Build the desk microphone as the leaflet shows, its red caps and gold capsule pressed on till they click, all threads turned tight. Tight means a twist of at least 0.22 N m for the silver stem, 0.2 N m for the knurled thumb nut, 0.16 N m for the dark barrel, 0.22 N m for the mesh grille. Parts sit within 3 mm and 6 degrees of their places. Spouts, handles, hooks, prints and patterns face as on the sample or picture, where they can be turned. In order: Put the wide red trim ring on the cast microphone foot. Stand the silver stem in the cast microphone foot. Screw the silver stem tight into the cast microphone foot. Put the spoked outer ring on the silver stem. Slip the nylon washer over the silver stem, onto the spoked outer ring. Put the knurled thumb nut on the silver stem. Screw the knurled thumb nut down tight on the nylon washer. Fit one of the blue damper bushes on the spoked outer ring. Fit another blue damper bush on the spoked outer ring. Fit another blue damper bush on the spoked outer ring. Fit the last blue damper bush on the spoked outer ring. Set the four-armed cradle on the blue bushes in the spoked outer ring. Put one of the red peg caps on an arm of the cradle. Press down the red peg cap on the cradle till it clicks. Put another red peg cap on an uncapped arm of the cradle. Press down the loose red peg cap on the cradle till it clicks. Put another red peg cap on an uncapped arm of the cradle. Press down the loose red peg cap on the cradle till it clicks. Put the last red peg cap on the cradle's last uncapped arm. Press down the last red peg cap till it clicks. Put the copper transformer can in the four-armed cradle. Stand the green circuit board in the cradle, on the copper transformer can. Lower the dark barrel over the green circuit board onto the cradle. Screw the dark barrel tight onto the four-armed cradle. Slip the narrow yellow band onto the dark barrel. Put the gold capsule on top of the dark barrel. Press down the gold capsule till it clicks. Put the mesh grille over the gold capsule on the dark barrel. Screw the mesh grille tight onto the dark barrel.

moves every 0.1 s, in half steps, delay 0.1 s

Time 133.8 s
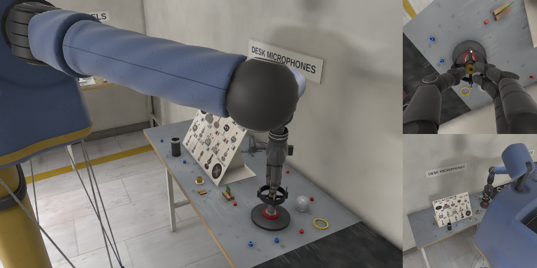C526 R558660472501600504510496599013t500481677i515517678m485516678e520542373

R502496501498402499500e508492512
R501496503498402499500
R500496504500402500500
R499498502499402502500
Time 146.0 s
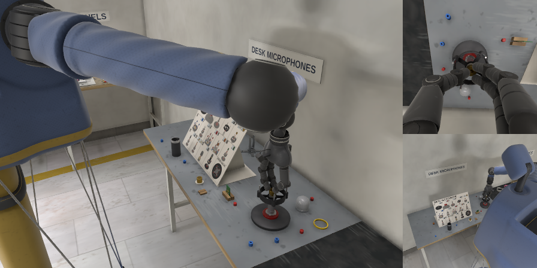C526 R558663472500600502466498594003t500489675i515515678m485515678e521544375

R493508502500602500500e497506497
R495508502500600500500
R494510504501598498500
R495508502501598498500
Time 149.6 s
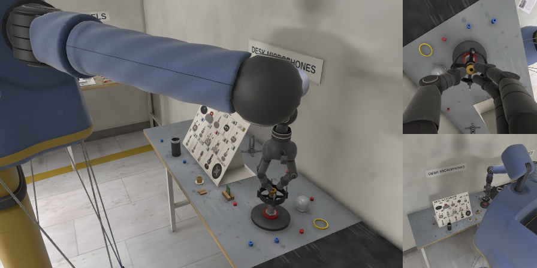C526 R559660473497600500400497502013t500481677i515517678m485517678e523542378

R496496505500400500500
R494496504500398500500e507496511
R495496502500398500500
R493498502500398500500
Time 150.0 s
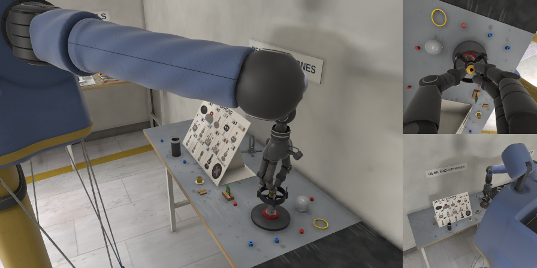C526 R559660474498600498425497434013t500481677i515517678m485517678e524540380

R495496502500398500500t500502500i500499500m500499500e504490506
R495496502500400500500
R493496502500400500500t500501500i500500501
R492496499500400500500t500501500i500499500m500499500
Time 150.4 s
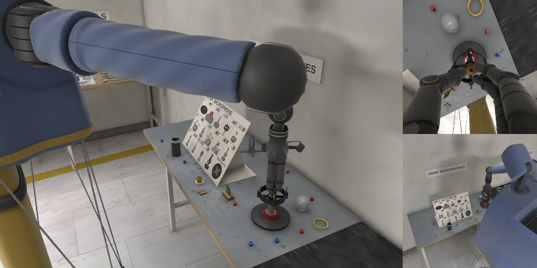C526 R558661474500600497489497401011t500483677i515516678m485516678e525538381

R494498500500400500500t500504498i500497499m500497499
R494498498500404500500t500501500i500499500m500499500e496492492
R494500498500410500500i500499500
R496500499500420500500t500498501
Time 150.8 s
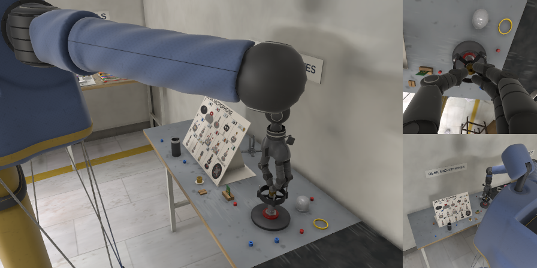C526 R557661474503600497557496418007t500485676i515515678m485514677e525537380

R496500500500450500500
hold
hold
hold
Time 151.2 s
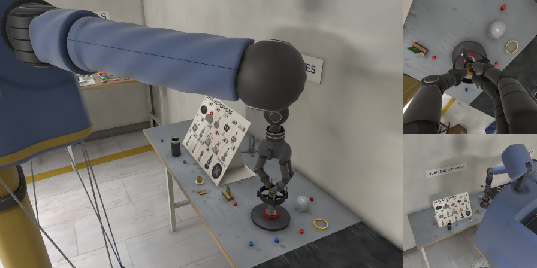C526 R557661474504600498584496445009t500484676i515515678m485515678e524537380

hold
R496500499
R496504499t500504500i500496500m500497500
Rt500505500m500496500
Rt500505500i500496500m500496500
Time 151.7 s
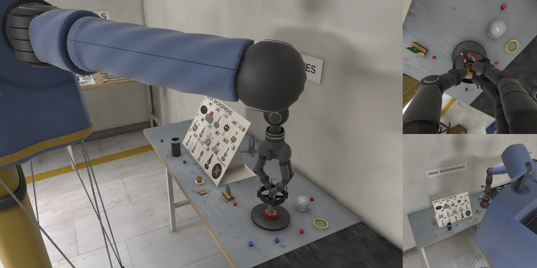C526 R557662473503600498583496445008t500484677i515514678m485514678e524537379

Rt500505500i500501500m500501500
R497498501t500501499i500498499m500498499
Rt500503498i500496498m500496498
Rt500504498i500495498m500495498
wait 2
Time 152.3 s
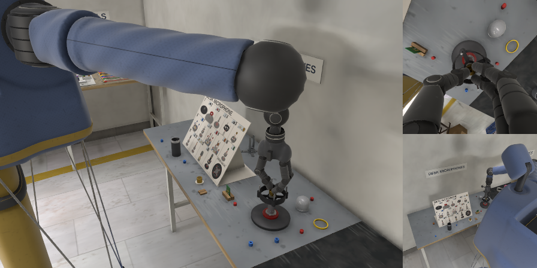C526 R557662473503600498583496445001t500490676i515513678m485513678e524537379

hold
R497504501t500511495i500489496m500489496
R496508500t500522488i500479491m500479491
Rt500533479i500470485m500470485
Ri500470484
hold
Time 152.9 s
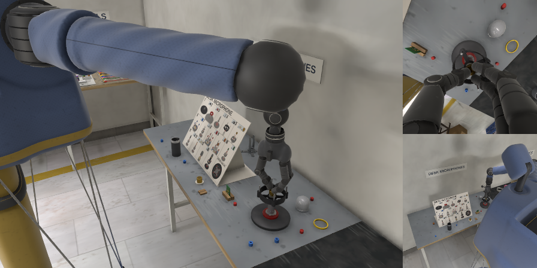C526 R557662473504600498583496445000t500490675i515513678m485513678e524537379

hold
R497510501500530500500
R497510503500564500500
R499510504500586500500e506510513
R499510502500594500500e505508510
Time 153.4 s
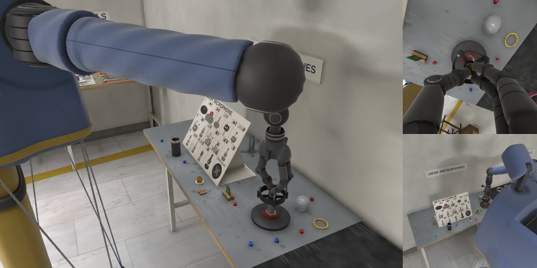C526 R557662473503600497570496428000t500490675i515513678m485513678e524538380

R499510502500600500500e504510508
R501510503501602498500e501512503
R501510503501602498500
R502508501501602498500
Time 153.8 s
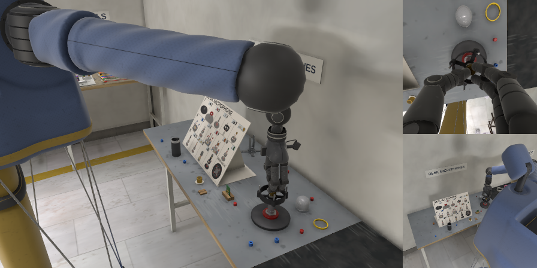C526 R558662474501600496507496400000t500490675i515513678m485513678e525538382

R502508501500602500500
R502508501501600498500
R501508498501600498500e496508494
R501508498501602498500
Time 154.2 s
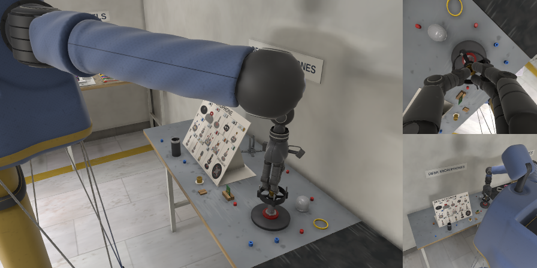C526 R558662473498600497439496421000t500490675i515513678m485513678e525541381

R501508498501602498500
R501508498501602498500
R499510497501600498500
R499508497499594497500e493506489
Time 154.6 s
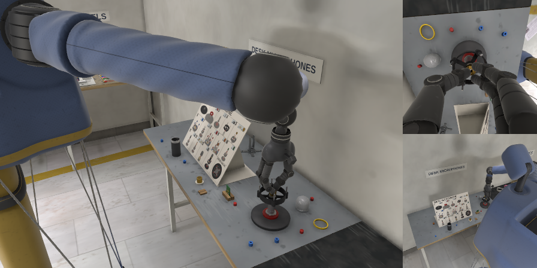C526 R558662473497600499402497482000t500490675i515513678m485513678e524542379

R499508497499584497500
R499508497499572497500
R499508497501562498500
R499508497501556498500
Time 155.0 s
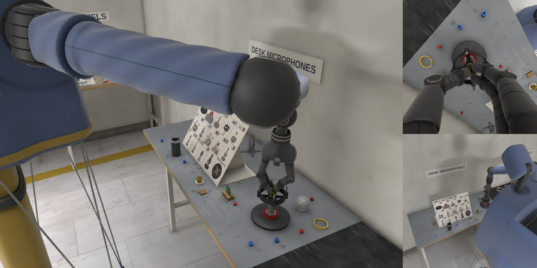C526 R558662473497600501409497541000t500490675i515513678m485513678e522543377

R499508497498554499500
R498508499498554499500
R498508499499554497500
R498508499499554497500e496502494
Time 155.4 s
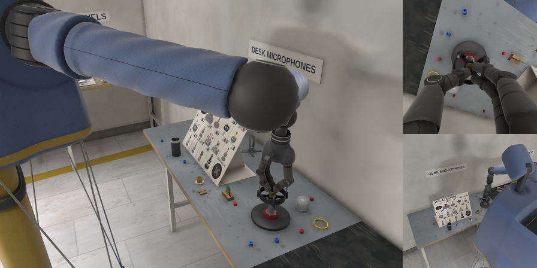C526 R558662472498600502432497573000t500490675i515513678m485513678e521544376

R499508497501554498500e497500497
R499508497500554500500
R499508497498556499500
R498508499498556499500
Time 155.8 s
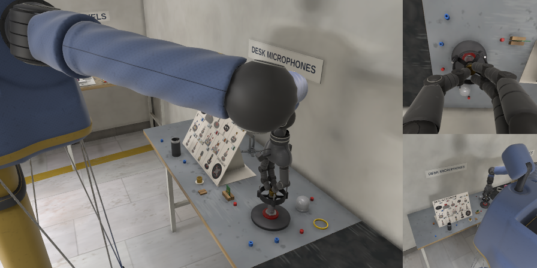C526 R558662472499600504463496593000t500490675i515513678m485513678e520544375

R498508499499554497500
R499508497501544498500
R499508497500532500500
R499508497498524499500
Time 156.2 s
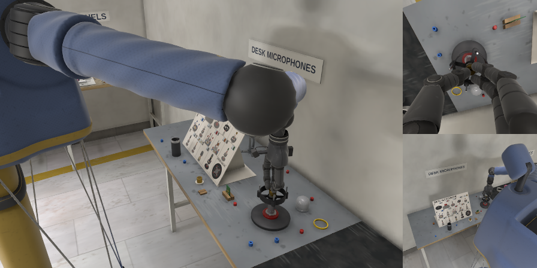C526 R558662472500600504497496600000t500490675i515513678m485513678e520545374

R497498501500494500500
hold
hold
hold
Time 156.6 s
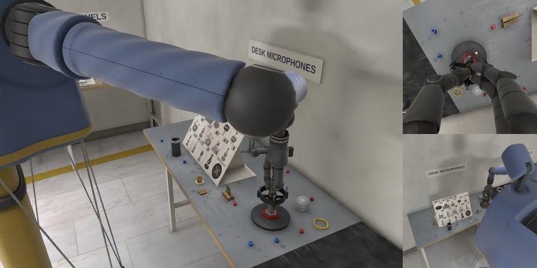C526 R558662472500600504498496600000t500490675i515513678m485513678e520545373

hold
R500498500t500531480i500472485m500472485
R500496500498498499500t500519489i500482491m500482491
R500492500t500501498i500497497m500497497
R500484500499500497500t500493501i500503500m500503500
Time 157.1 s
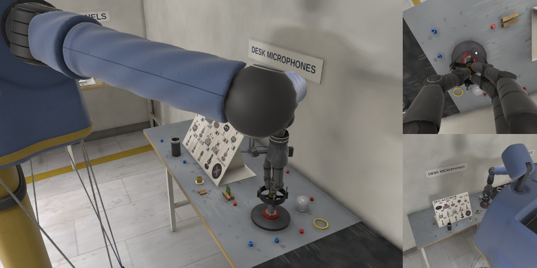C526 R558662472500600503499497600000t500490675i515513678m485513678e520545374

R500472500501502498500t500486502i500509500m500509500
R497460497500506500500
R491450490498512499500t500493500i500506500m500506500
R484444481498516499500t500499500i500501500m500501500
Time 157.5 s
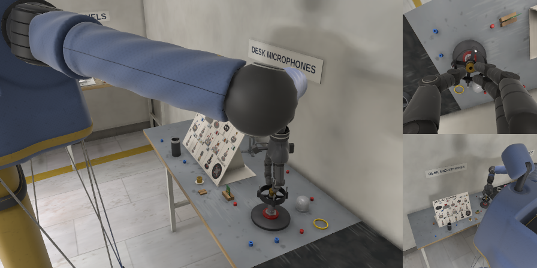C526 R558658472501600503501497600018t500479677i515519678m485519678e519544373

R466464453498520499500
R450492428497522501500
R441524416497524501500
R445544418499526502500
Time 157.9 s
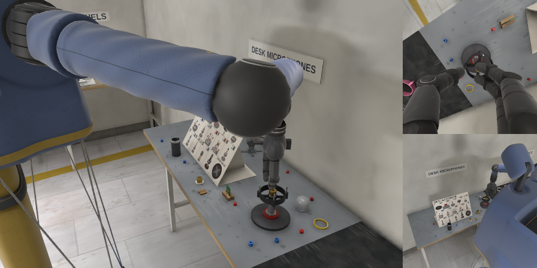C526 R552651463502600502515498599020t500478677i515520678m485521678e513541364

R449560425499526502500
R452566433497526501500
R460572447498524499500
R470574459500522500500e483502483
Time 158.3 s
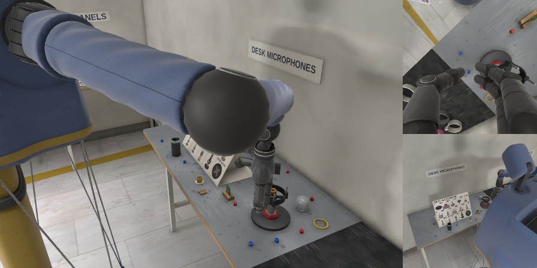C526 R542663447501600501533499594020t500478677i515520678m485520678e504541352

R480570473500518500500
R488560485500516500500
R491548495500510500500
R494534498500506500500
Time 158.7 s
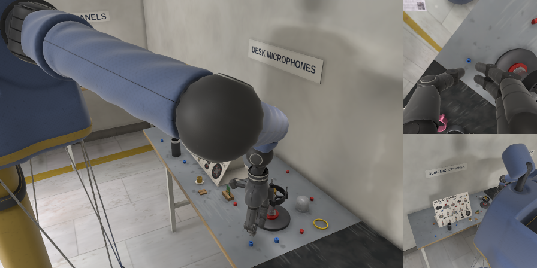C526 R537678440501600500546500589020t500478677i515520678m485520678e502542351

R496522499
R497514501
R497506501
R497500501
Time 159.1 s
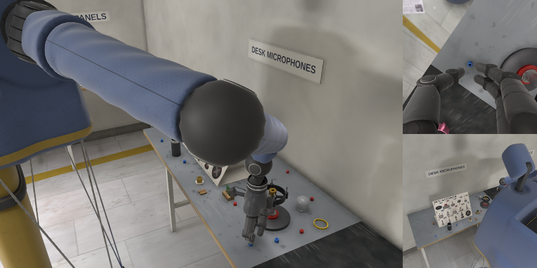C526 R537685440500600500548500587020t500478677i515520678m485520678e503545352

hold
R497498501
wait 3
R497498501
R497502501
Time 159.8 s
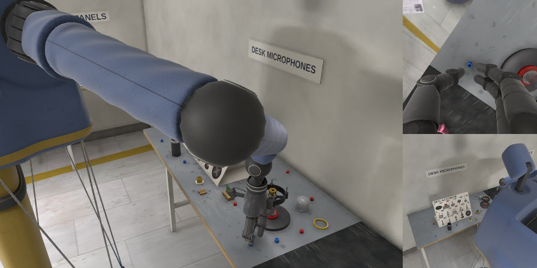C526 R537685440501600500548500588020t500478677i515520678m485520678e503545352

R498508499
R498510499
R497508501
R497508503
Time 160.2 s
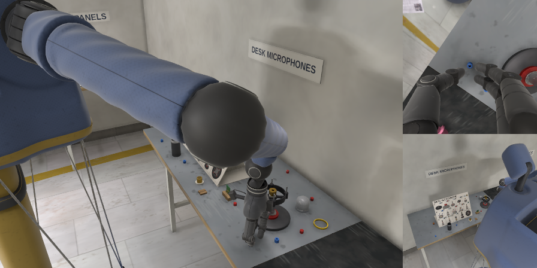C526 R537688440500600500548500588020t500478677i515520678m485520678e504546353

R497508501
R496508500
R496508500
R497508501
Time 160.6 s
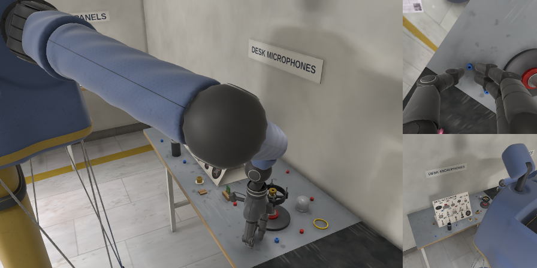C526 R537690440500600500548500588020t500478677i515520678m485520678e504546354

R497508501
R497508501
R498508499
R498508499
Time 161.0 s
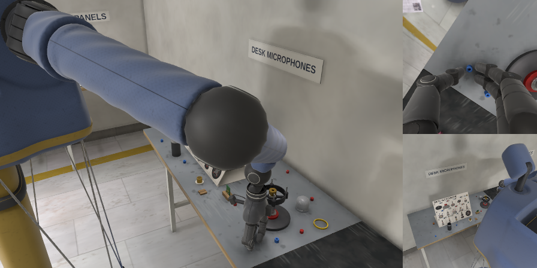C526 R537692440500600500548500588020t500478677i515520678m485520678e505548354

R498506499
R497496501
hold
hold
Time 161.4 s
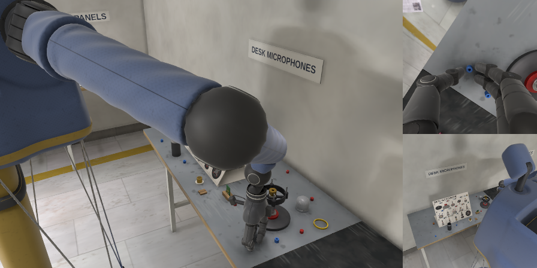C526 R537693440500600500548500588020t500478677i515520678m485520678e505548355

hold
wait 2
Rt500505500i500495500m500495500
hold
Rt500505500i500495500m500495500
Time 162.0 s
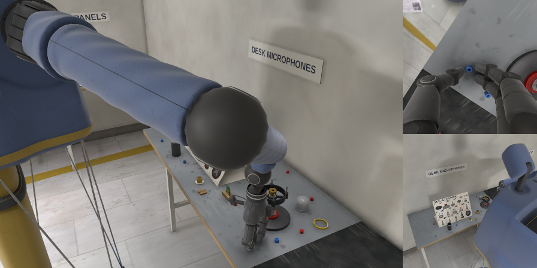C526 R537693440501600500548500588018t500479677i515519678m485520678e505548355

Rt500505500i500495500m500495500
Rt500505500i500495500m500495500
Rt500502500i500499500m500495500
Rt500499500m500495500
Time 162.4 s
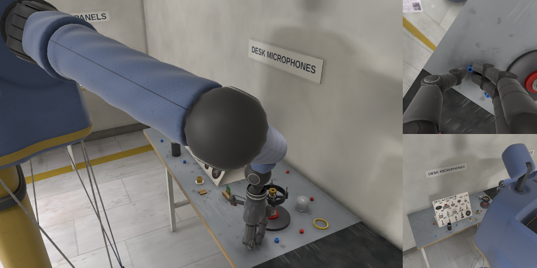C526 R537693440501600500548500588007t500484677i515514678m485514678e505548355

Ri500500499m500495500
Rt500505498i500496498m500499499
Rt500509497i500493498m500497498
Rt500512495i500491497m500496497
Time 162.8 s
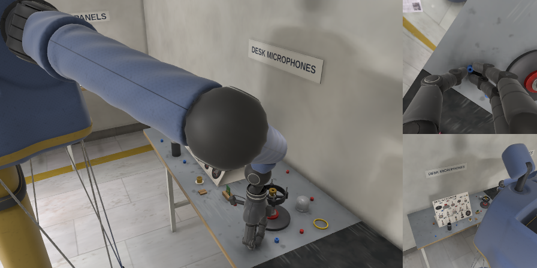C526 R537693440501600500548500588004t500484677i515514678m485508678e505548355

Rt500509496
Ri500489496
Rt500507498
hold
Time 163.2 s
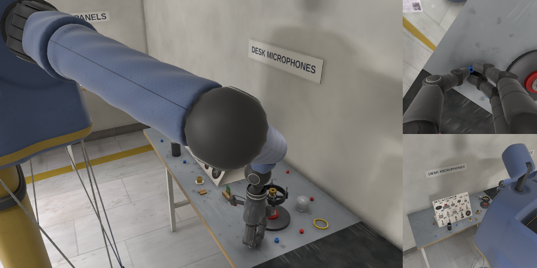C526 R537693440501600500548500588000t500488675i515515678m485505675e505548355

hold
hold
R497494501
R497486501
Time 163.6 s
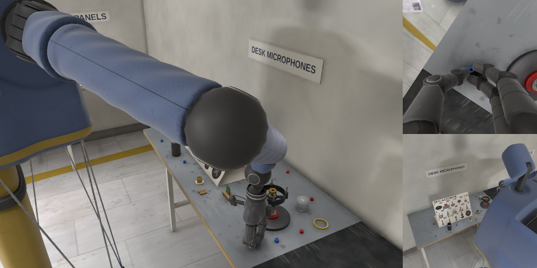C526 R537693440501600500548500588000t500488676i515515678m485505675e505548355

R499470502500502500500
R501454503503502499500
R505436508503502499500
R510422514504504501500
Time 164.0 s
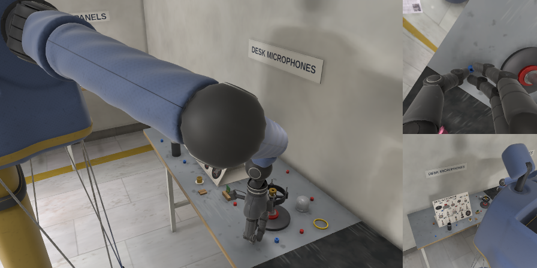C526 R538686440501600501549499587000t500488676i515515678m485504675e503546353

R523414525504504501500
R534412534504504500500
R543416544504504500500
R548422550504504501500
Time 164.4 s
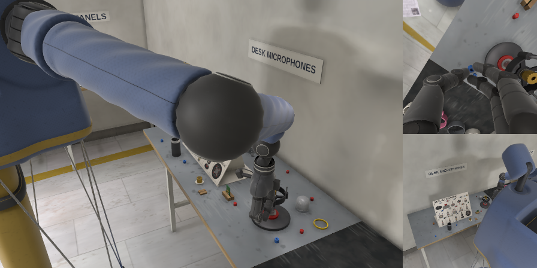C526 R544668446501600504552496585000t500488676i515515678m485504675e502542351

R548430550504504501500
R545438546e527492529
R538450540503502499500
R532462535503502499500
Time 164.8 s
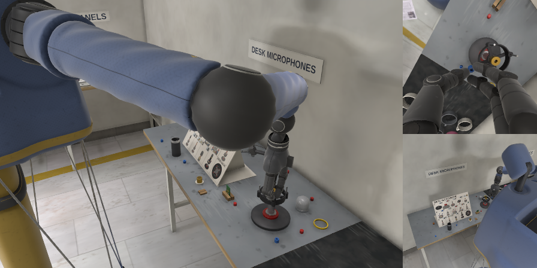C526 R554655456501600507554494584000t500488676i515515678m485504675e507540356

R519488522
R508512512
R500520504
R499514502501502498500
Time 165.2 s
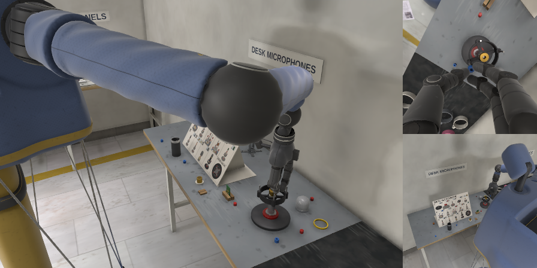C526 R558654460501600508554493584000t500488676i515515678m485504675e511541360

R497504501
R496500500
hold
hold
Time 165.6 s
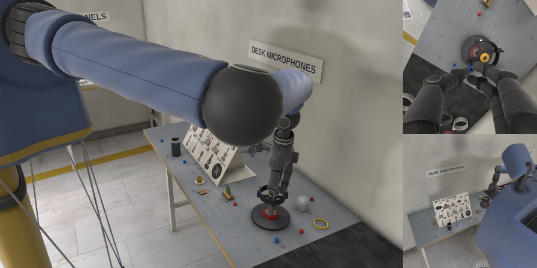C526 R558656460501600508555492583000t500488676i515515678m485504675e511541360

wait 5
R496498500
R494500500
R494502498
R494504498t500506497i500488495
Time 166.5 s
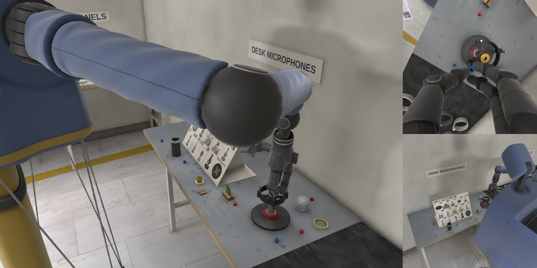C526 R558656460501600508555492583000t500488676i515515678m485504675e511541360

R496506500
R496506500
R497506501
R497506501
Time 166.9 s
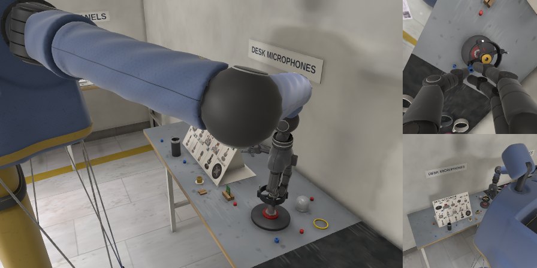C526 R557658460501600508555492583000t500488676i515515678m485504675e511542360

hold
R497496501
hold
R498496499
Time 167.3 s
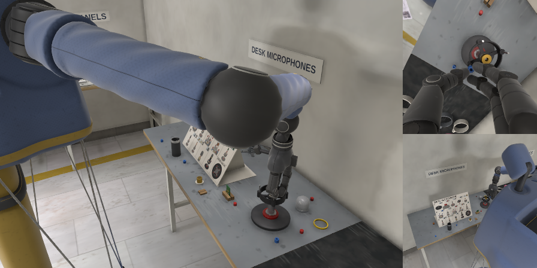C526 R557658460501600508555492583000t500488676i515514678m485504675e511542360

hold
hold
hold
R496500500
R496506500t500511496i500485494m500496499
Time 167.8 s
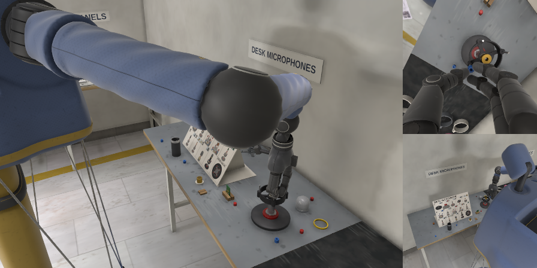C526 R557658460501600508555492583000t500488676i515515678m485504675e511542360

R497510501t500513494i500483493m500494497
R498514499t500513494i500482493
R498516499m500496498
R497516501
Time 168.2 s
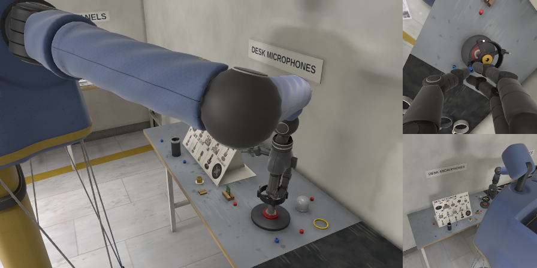C526 R557660460501600508555492583000t500489675i515515678m485502674e511543360

R496516500
R496516500
R496512500
R497508501
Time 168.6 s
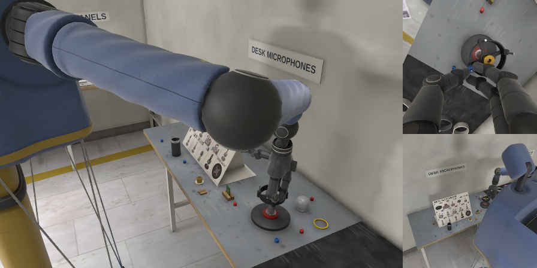C526 R557663460501600508555492583000t500489675i515515678m485502674e511544361

R497506501
hold
hold
R497496501
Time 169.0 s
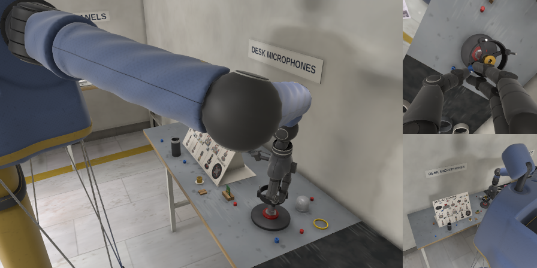C526 R558664460501600508555492583000t500489675i515515678m485502674e511544361

hold
hold
hold
hold
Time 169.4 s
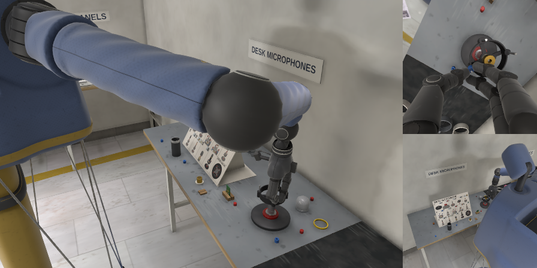C526 R558664460501600508555492583000t500489675i515515678m485502674e511544361

R497496501
hold
Rt500512495i500481492
hold
Rt500509496i500485494m500498499
Rt500503499i500495499m500499500
Rt500499500i500501500m500501500
Rt500498500i500502500m500502500
Rt500497500i500503500m500504500
Rt500497499i500503499m500504500
